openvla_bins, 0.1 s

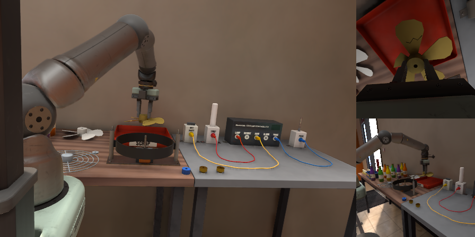R -155 -16 1114, -10 98 17, 97 13 -19, 38. Base. Camera 1130, 9 -98 -18

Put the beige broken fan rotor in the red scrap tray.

125 143 138 128 128 128 65 128 128 128
